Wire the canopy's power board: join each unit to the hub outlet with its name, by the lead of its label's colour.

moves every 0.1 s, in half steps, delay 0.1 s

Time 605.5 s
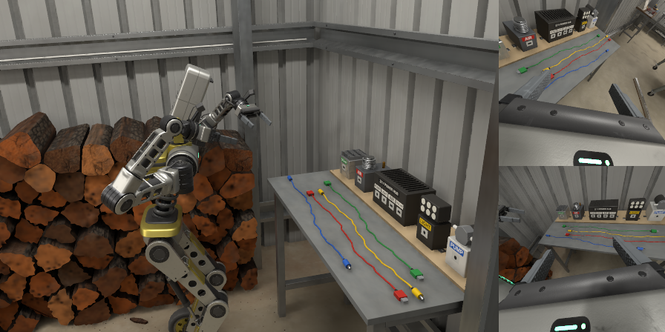C521 R474615628578539549554495416110e386646578 L507637745560548436432488428110e436655823

hold
B500500496
B500500487
B500500475
B500500463
R498500499 L501500498 B500500451
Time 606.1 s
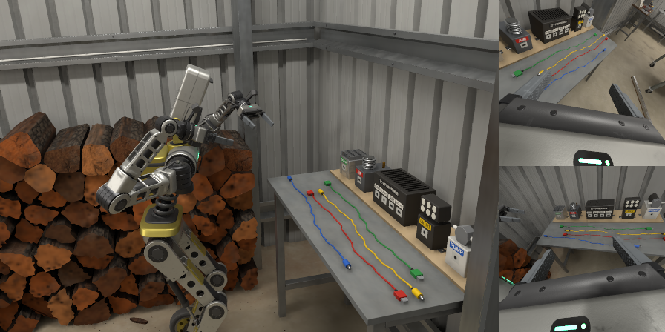C521 R469615623581539543548495413110e378646580 L510637738555548432427488433110e445655821

B500500442
B500500435
B500500430
L499500497 B500500426
R498500499 B500500425
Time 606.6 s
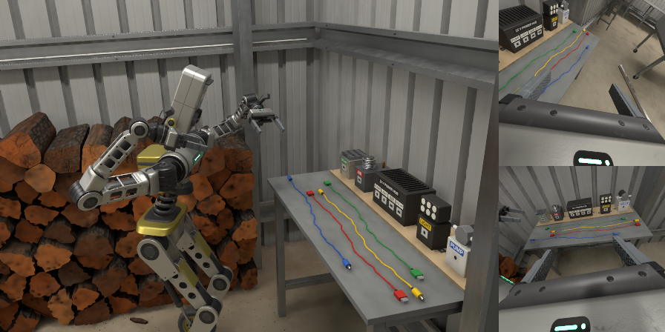C521 R452615612589539524528495404110e356646589 L517637714538548421414488451110e470655811

L500500500 B500500426
R500500500 B500500430
B500500435
B500500443
B500500452
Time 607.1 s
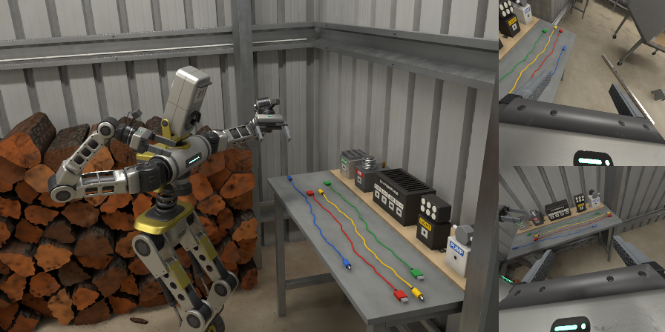C521 R428615604592539499501495400110e330646607 L519637684516548414404488476110e500655790

B500500463
L501500503 B500500475
R503500499 B500500488
B504500497
B513500501
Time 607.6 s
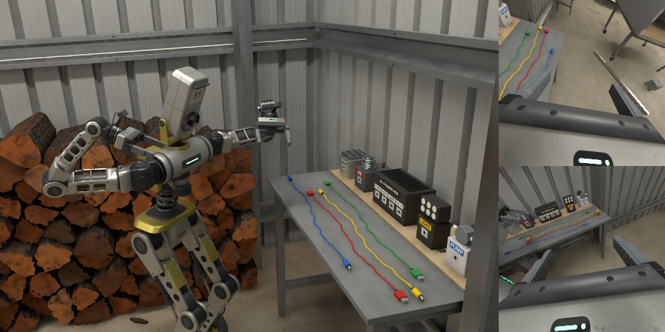C521 R419615602592539490491495401110e319646618 L517637673507548413402489486110e511655778

B526500502
L504502498 B538500502
B549500503
B556500503
B561500503
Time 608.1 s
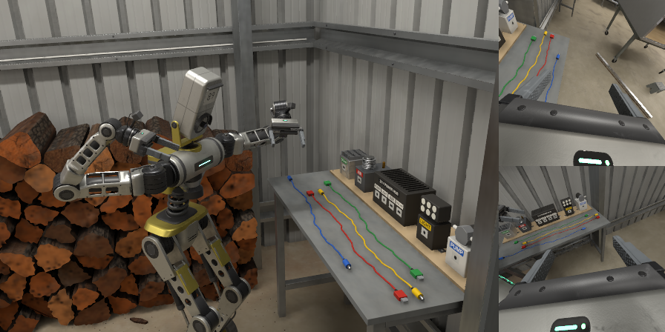C521 R436615592592539490491495400110e333646608 L533637664508548413402489485110e523655770

B562500503
B561500504
B557501504
B550501503
B541500502
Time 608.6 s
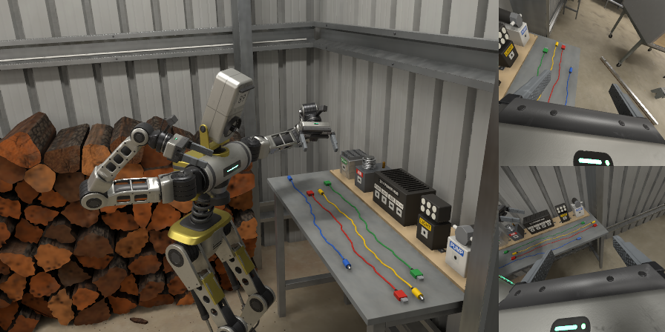C521 R468615573592539492493495400110e368646586 L564637646509548413402488484110e555655751

B530500501
B518500501
B506500502
B500500508
B499500518
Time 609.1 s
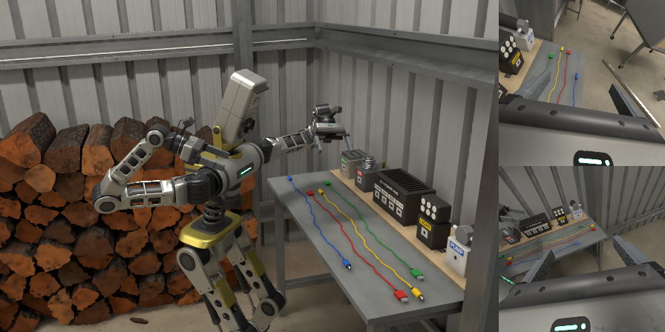C521 R476615568592539492494495400110e376646581 L572637642509548413402488483110e562655747

B500500529
R504500501 L502500501 B500500540
B500500550
B500500559
B501500565
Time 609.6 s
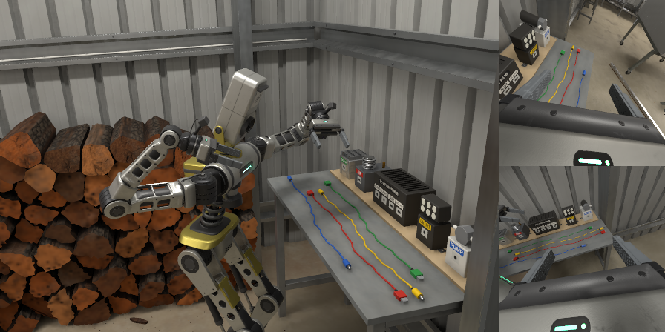C521 R489615571592539506508495400110e386646571 L573637659522548415406489469110e550655759

B501500570
L501502503 B500500574
R500500500 B500500577
B500500577
B500500575
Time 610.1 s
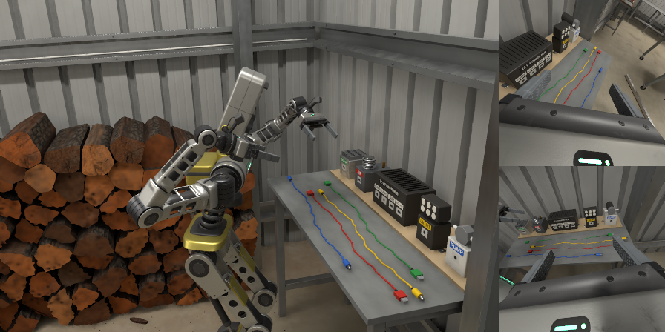C521 R513615582587539531536495407110e413646553 L569637690545548425418489444110e520655779

B500500572
B500500567
L501500498 B500500560
B500500553
B500500544
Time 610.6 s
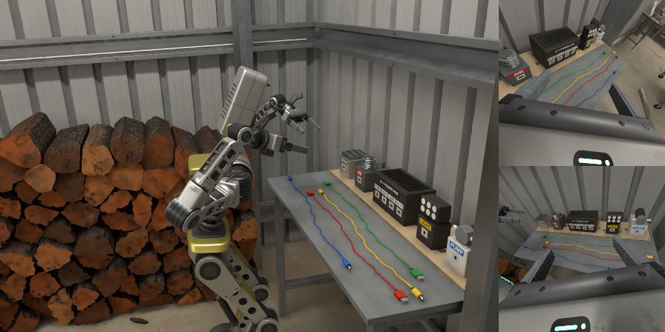C521 R531615597576539552558495419110e444646543 L558637715563548438435488425110e486655789

B500500533
R498500499 B500500522
L501500498 B500500512
hold
L501500498
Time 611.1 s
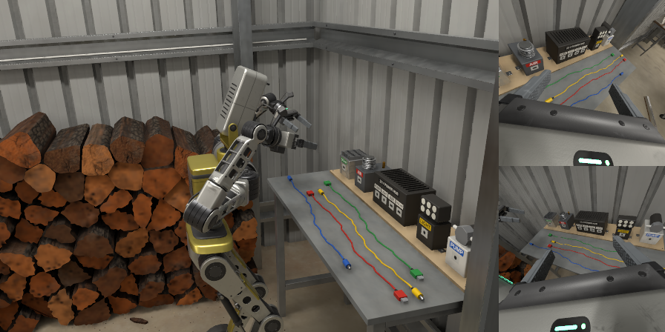C521 R537615604570539559566495425110e457646542 L553637724568548445443488419110e472655791

hold
hold
R503502499500500500496 L502502501500500500496
R513508494500504500500 L512506501500494500500
R527516489499510502495 L524514500502486501495
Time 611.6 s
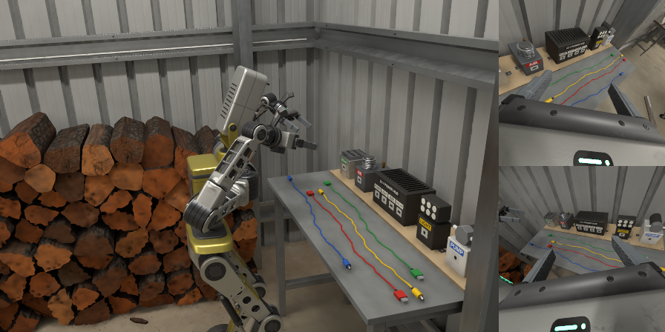C521 R537616603571539559565495424106e457646542 L553637724568548445443488419106e472655791

R546528482499516502500 L538524501502478501500
R563536475499522502496 L548532503502472501496
R572542469498526503500 L552536506502466501500
R575548464498530506495e496464507 L551536510503464502496
R574548461499532504500e512468501 L547534512503464502500
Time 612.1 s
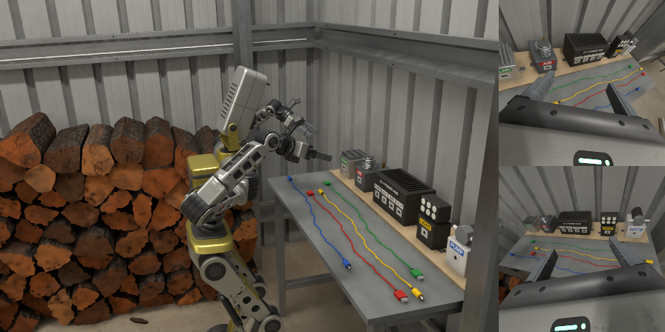C521 R553625597580542544550496413092e455641544 L565645725579550465465489407093e480656790

R574548458498532503496e520466499 L544532513503464502495
R569546457499534504500e517448507 L540532515503464502500
R567544458499534504496e522442507 L537532517503464502496
R561544459499532504500e528440509 L531530518502464501500
R558544457501532503495e534442511 L528530516502464501496
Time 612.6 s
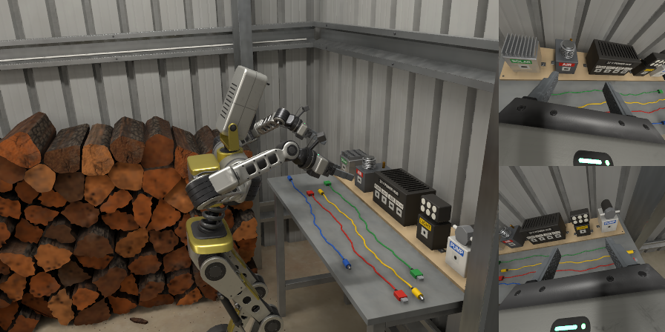C521 R572638585587546518522497402084e460629544 L576654729585552494499492400084e492658786

R553542456501534503500e546450507 L525530517502464504500
R552542458499534504496 L521530519502464504495
R549542459499534504500 L518530517501464503500
R545540458501532503496 L514532514501464503496
R542540459502532504500 L511530512502464504500e539492473
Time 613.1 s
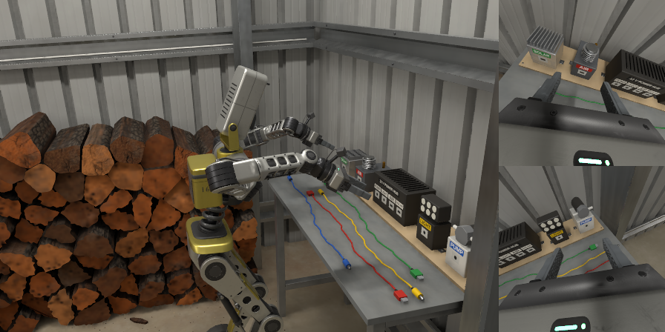C521 R586650574586549490491497400071e474618545 L582662733580554524533493406071e504660779

R541540460502534504495 L508528513502464504495e536484476
R538540461502534504500 L507528512501464503500e534482475
R534540463502532504496e572522490 L503530509501464503496e531480472
R533540465502532504500e572526490 L500528507501464503500e532480471
R532540466501532503495 L499528504499464504496e532480471
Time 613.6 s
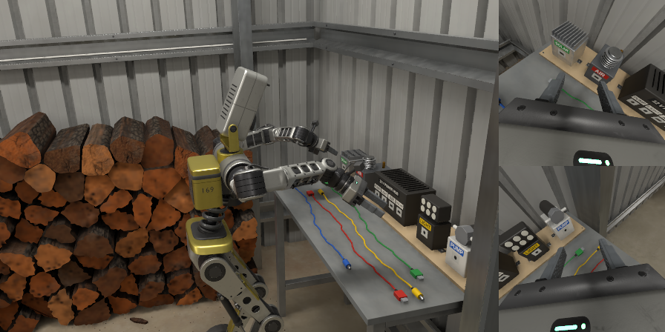C521 R597661563578553466461498408062e494623541 L584670736566556550563495423062e514657772

R530542470502530504500 L499530502498466503500e530482470
R527538470503530502496 L496528499498466503495
R524538468503532502500 L492528497498466503500
R524542471502530504496 L493530496499466504496e526434462
R526542476502530504500 L493528493499466502500e526430455
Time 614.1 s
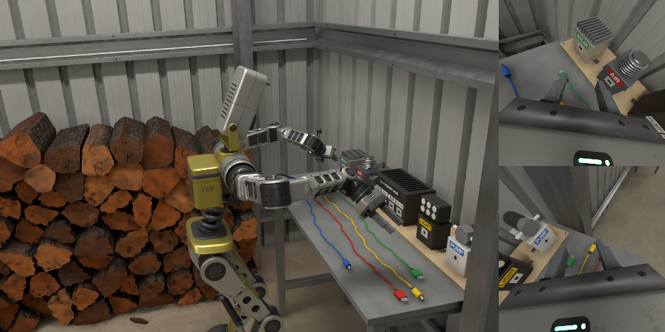C521 R606673553561557444433499426049e514630543 L583679736541559570587497451049e524647760

R524544478503532502495 L492530490498464503496e526456450
R524544478503532502500 L491534489498464503500e526476450
R524546478503530502496 L488536485496464502495e525488452
R524550482504530501500 L489538481496464502500e523496451
R523552484504532501496 L489540481498466503496e523502448
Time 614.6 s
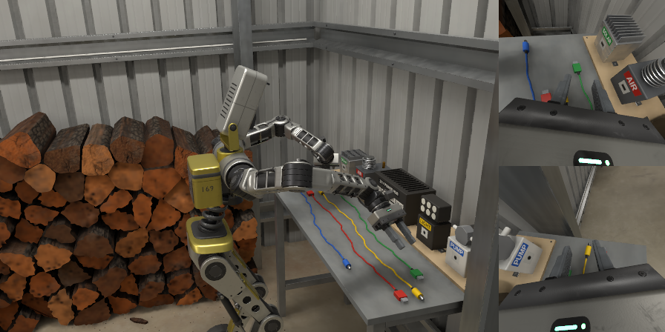C521 R612684547542559431415499447040e528624552 L581688733517561578598498480040e529640750

R521558483505532503500 L487544479499466502500e519506450
R517562482506530502500 L486548478497464501500e518514452
R509564482504528501500 L483552482496466502500e515520460
R503562485503526499500 L480554487496470502500e511514466
R498550489502516501500 L484548494497480501500e507506476
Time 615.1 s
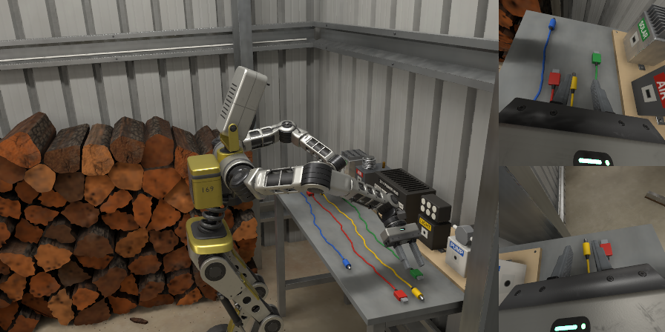C521 R616701543520563425403500474036e544630564 L577701728490562578599500513036e535643736

R498536492502506501500 L490534501498490499500e504502486
R499520494 L493520503e503498492
Le501500498
L500500500500500500500
hold
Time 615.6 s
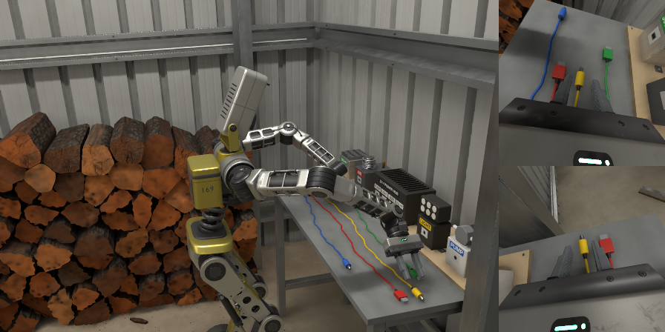C521 R616708541516564424402500479036e548635567 L575708728484563576598500520036e536644732

hold
R487494498
R468486493
R445472485 L500498500
R422464479
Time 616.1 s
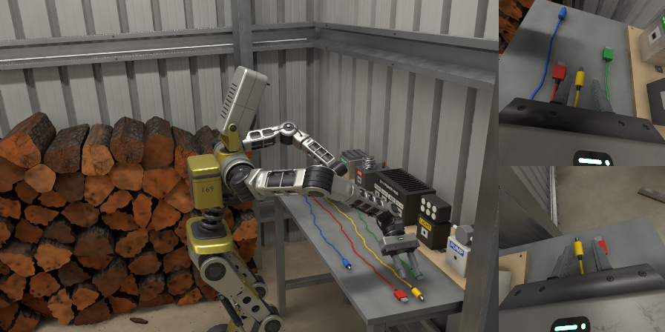C521 R611705540516564424402500479036e545633564 L575708728484563576598500520036e536644732

R408458479
R406458478
R425468483e420524439
R447478489e442542454
R461482490e452552463
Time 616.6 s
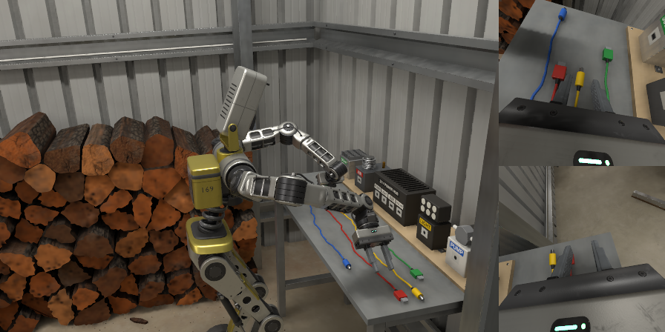C521 R588695535517564425402500479036e520635544 L575707728484563576598500520036e536644732

R463484490e455568467
R465484488e452610470
R464492493e453658483
R454510493e454654500
R443522484e445600504
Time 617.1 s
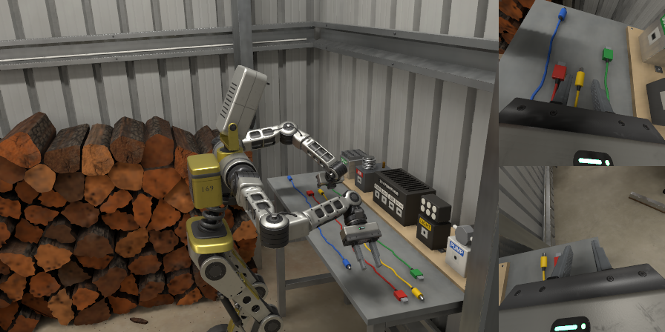C521 R579692534517564425402501479036e509659538 L575707728484563576598500520036e536644732

R476538489e476508496
R526558505e528418490
R548552511e567362501
R546526507e573352520
R543508507
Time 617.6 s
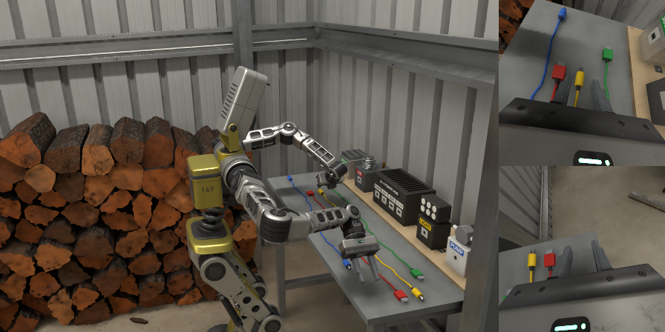C521 R581703533516563424402500479036e510655538 L575707728484563576598500520036e536644732

R545504511
R555506515
R575508517500500500500
R595510520
R599512525
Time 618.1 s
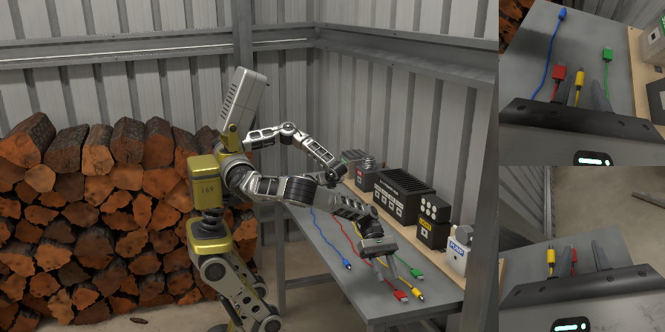C521 R597705537515563424402499480036e530634550 L575707728484563576598500520036e535644732

R588510523e572496575
R567506516e550500558
R542502509
R519502503
hold
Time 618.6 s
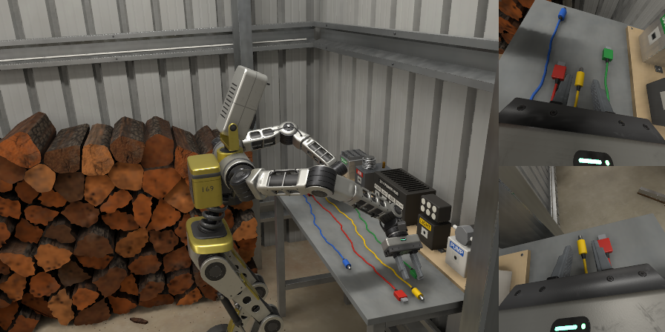C521 R616708541515563424402499480036e548635568 L575708728484563576598500520036e536644732

hold
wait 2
R499498497
hold
R499500497
hold
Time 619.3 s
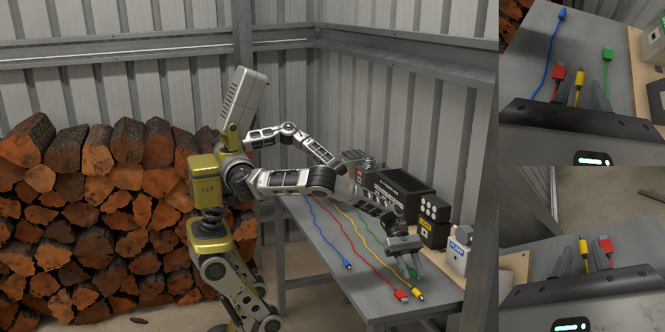C521 R616707541516563424402500479036e548635567 L575707728484563576598500520036e536644732

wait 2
R498498499
R499494494
R497486486498502499500
R496476478497502498500
R491468470497502498500
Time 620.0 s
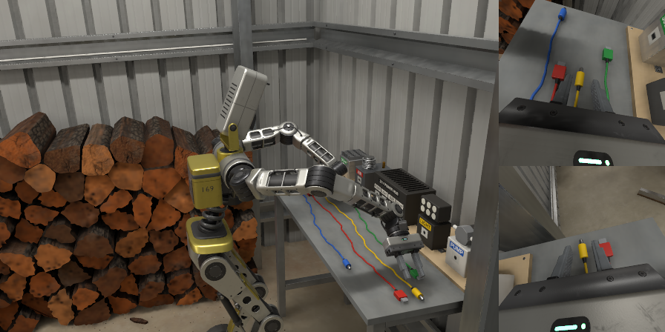C521 R615705539515562423402500480036e547634567 L575707728484563576598500520036e536644732

R488462461495502497500
R485456454494504498500
R479452449494506498500
R473450443494506498500
R468452440494506498500 L500500500
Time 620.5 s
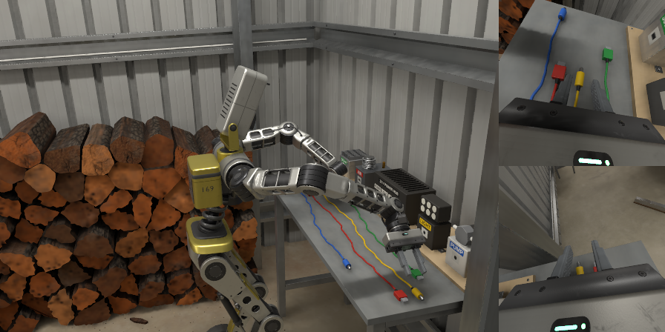C521 R611693527514558420401501484036e541630560 L575707728484563576598500520036e536644732

R462454438494508498500e460484470
R457458442496508499500
R453464444497506501500
R450474445499506502500
R450484452501506503500
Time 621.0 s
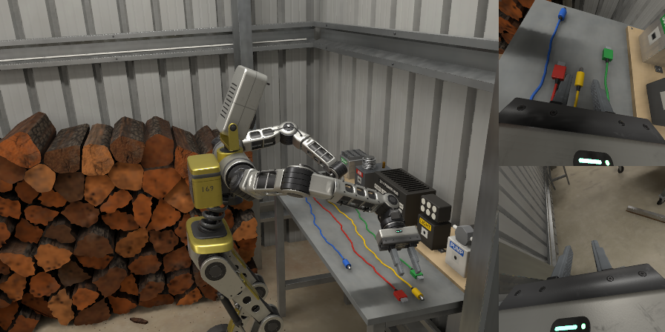C521 R599682511509555417401501490036e528627551 L575708728484563576598500520036e536644732

R452492460501506503500
R455502467502504504500e455526470
R461512476505502503500e455536470
R469520489507498504500e465540474
R478522500507496504500e473542479
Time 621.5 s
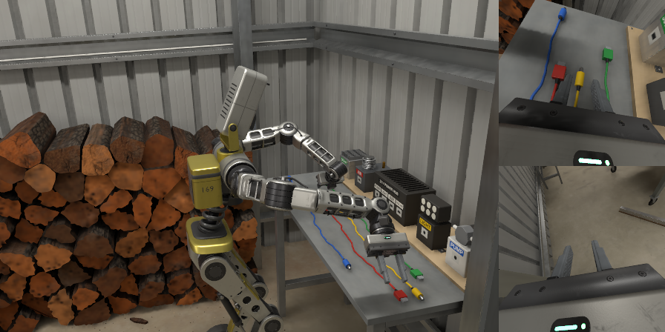C521 R586683501505559419400498492036e513635541 L575707728484563576598500520036e536644732

R487526508508494503500e478548483
R497528519508492503500e485548487
R505526528508490503500e496546492
R513524535508488503500e499546494
R521520541506486502500e507544500
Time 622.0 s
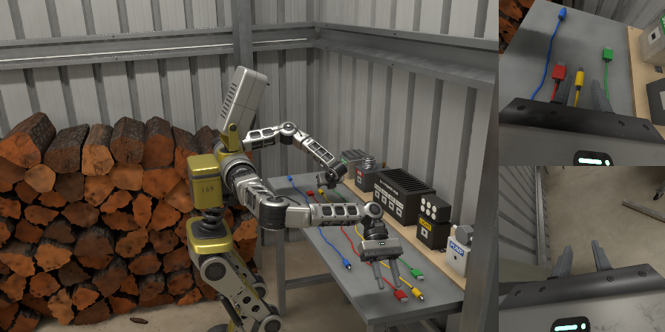C521 R586690507510565425401496483036e510648538 L575707728484563576598500520036e536644732

R529514546504484501500e512546503
R533508548504484501500e515542503
R534500549504484498500e520532506
R534494549502484497500e520528509
R533494548501486498500e520524509
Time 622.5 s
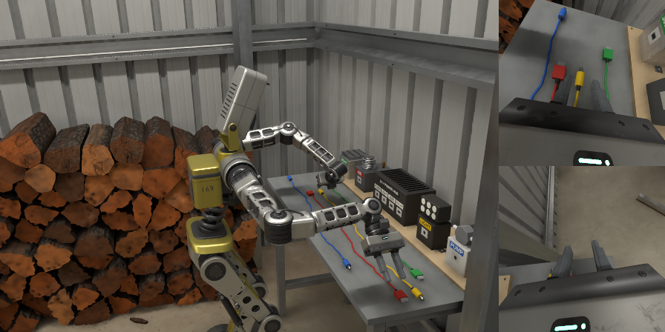C521 R594692519521568429405498470036e513657539 L575708728484563576598500520036e536644732

R530490544499486497500e522516510
R527488539499488497500e516516508
R522490536499490497500e516512508
R519488529499490497500e514506507
R514490522e513504506
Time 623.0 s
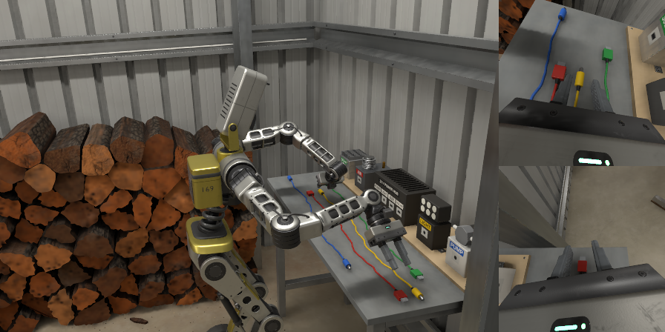C521 R602689531530567432409500459036e518662541 L575707728484563576598500520036e536644732

R510494514500496500500
R507496507
hold
R500500500
hold
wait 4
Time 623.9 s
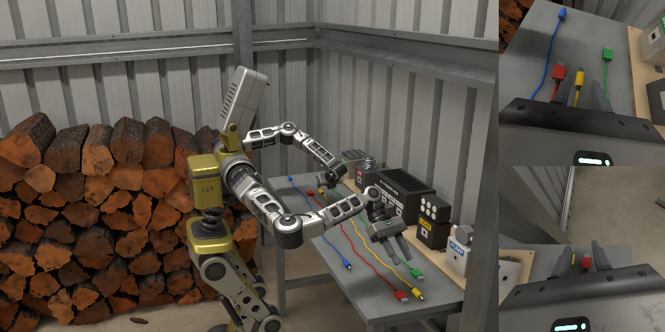C521 R604688533532567433410500456036e520663542 L575707728484563576598500520036e536644732

R499502502
hold
hold
R508512506498502499500
R518526509498508499500
R530546516498516499500
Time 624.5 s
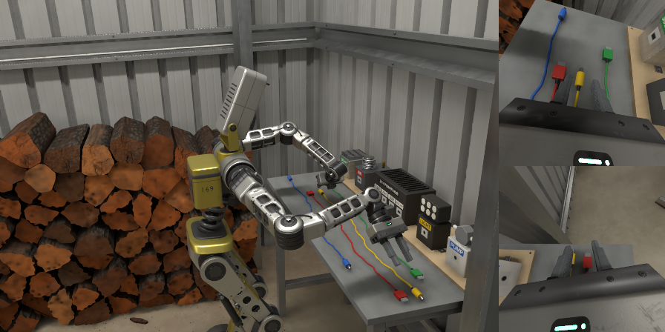C521 R605690534532566432409500457036e521664543 L575707728484563576598500520036e536644732

R538558523497522498500e558540546
R540562527497524498500e560526550
R537556525497522498500e556518550
R527544518496516499500e542506538
R517528511498510499500e529498524
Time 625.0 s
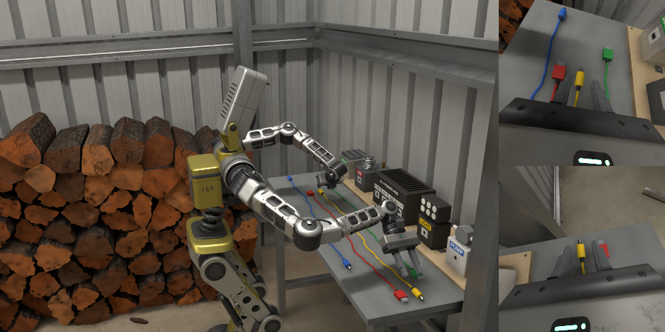C521 R614705540518564425403500476036e536673555 L575708728484563576598500520036e536644732

R508512506
R503504502500500500500
hold
hold
R503514492 L498514511
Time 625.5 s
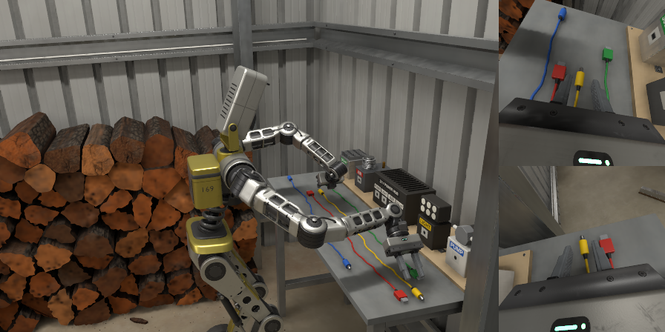C521 R616707541516563424402500479036e539673558 L575707728484563576598500520036e536644732

R504530483500498500500e498494496 L497528519500498500500
R505540482e501488496 L493538524
R505540482e501492498 L493542524
R503534488 L495536518
R503524492 L499524509
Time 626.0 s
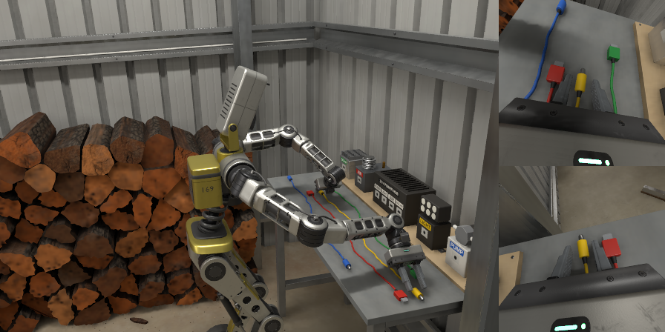C521 R617716537517563424402500479036e540671558 L573716734483563576598500521036e535648735

L501512503
hold
R500500500
R500500500500498500464 L498500499500500500464
hold
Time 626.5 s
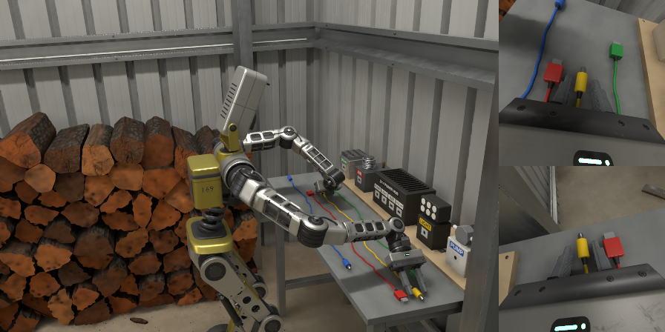C521 R618718536517563424402500478022e540672558 L573718734484563576598500521024e535650735

R500500500500500500500
hold
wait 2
R499482502 L500482500
R499460502500498500500 L501460498
R498434503 L501432496500504500500
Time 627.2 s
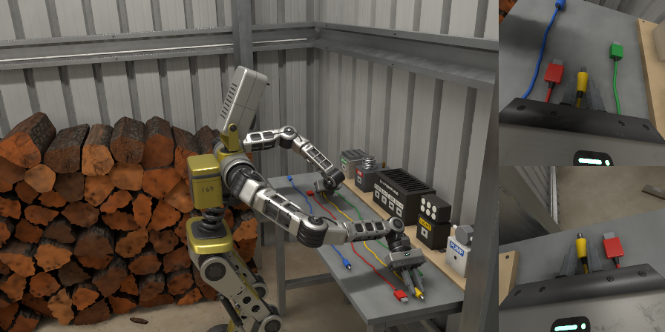C521 R617717537517563424402500478018e539672558 L573717734484563576598500521018e535649736

R497414505500496500500 L500414493500506500500e492436502
R494400508500492500500 L499402490500506500500e486420496
R493396510500490500500 L500396486500508500500e482416488
R494396513500488500500 L499394483500512500500e477418487
R492398516500486500500 L501396481502514501500e472418481
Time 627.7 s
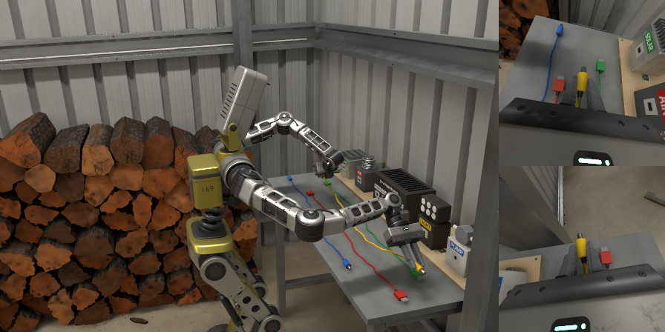C521 R616693538522563426404500472018e537664553 L573693732488563577599500516018e532631736

R488398521500482500500 L500398476500518500500e468420476
R485400526500478500500 L501402467500522500500e463424473
R483406537500474500500 L502406458500528500500e462430467
R483414544500470500500 L505414450500532500500e464444471
R483430551500466500500 L507430442500534500500e472460477
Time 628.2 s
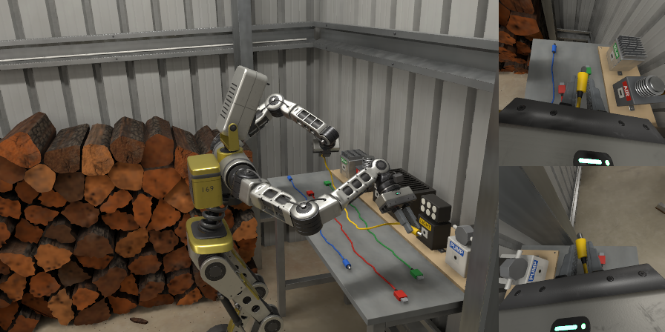C521 R613666545536563431411500454018e534656550 L573666724503563578600500496018e522609729

R480444554500464500500 L508444438500536500500e474462471
R481458557500464500500 L509456436500536500500e471464464
R480468559500464500500 L510466435500536500500e477474470
R483476561500464500500 L511476433500536500500
R483482561500464500500 L511482433500536500500
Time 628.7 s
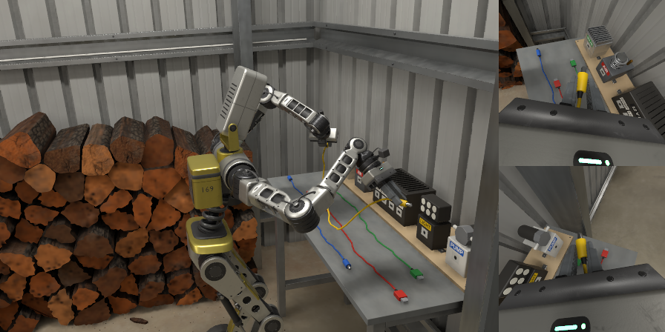C521 R607651561557563447432500427018e531652547 L575651706529563572593500463018e515599721

R482488560500464500500 L510488435500536500500
R483492558500464500500 L511492437498538499500
R484502557502464501500 L511500440498538499500
R487510556502462501500 L510510442500536500500
R489522553500462500500 L512522443500536500500
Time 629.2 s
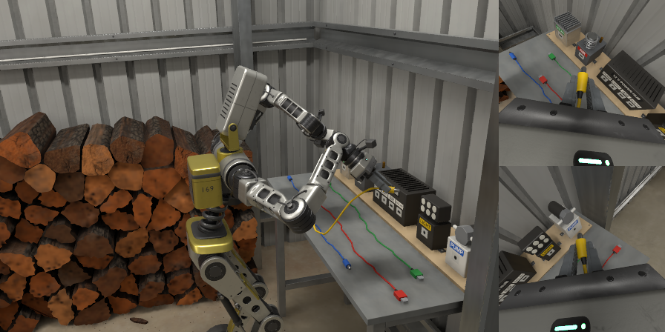C521 R603648577571563469461500408018e527652545 L578648689552563558574500433018e513597717

R491534549500464500500 L516532448500536500500e517516504
R498548547500464500500 L521548454499536502500
R509564544500464500500 L528564461497536501500
R524578543502466501500 L539578471498532499500
R537586539502470501500 L549588480500528500500
